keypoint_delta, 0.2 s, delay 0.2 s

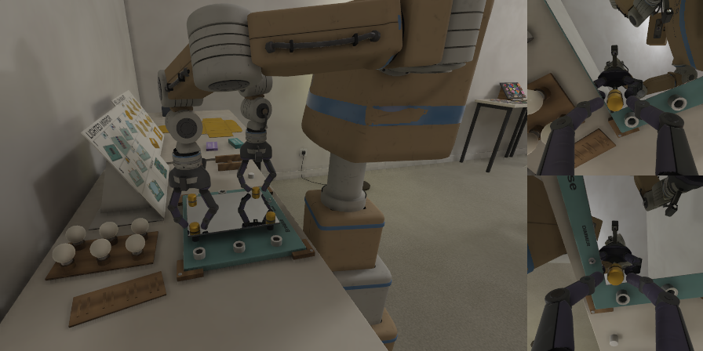R -19 361 754, 0 100 0, -100 0 -8, 31, tips 0 -24 146, 0 23 147. L -161 360 554, 0 100 0, 99 0 -13, 31, tips 0 24 146, 0 -24 147. Base. Camera 425, 0 39 92, 100 -1 0

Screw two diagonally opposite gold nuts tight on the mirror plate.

R500501499486501499513500502t500507500i500495500 L500500499475501502523501496t500493500i500508500 B500500500
